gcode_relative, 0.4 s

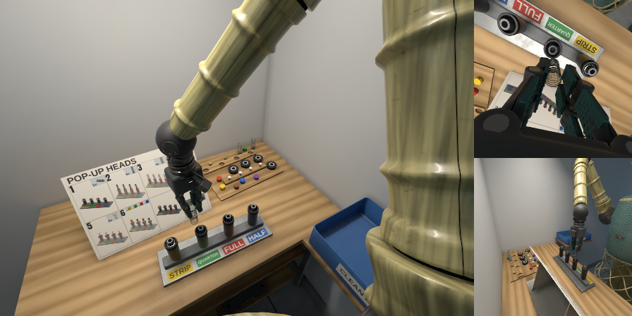R 534 -55 229, 0 0 -100, -27 96 0, 20. Base. Camera 129 -33 713, 72 -30 -63, -38 -93 0

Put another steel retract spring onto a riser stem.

G91 G1 X-14.5 Y-8.8 Z-1.7 A0.0 B0.0 C0.0 S9.6
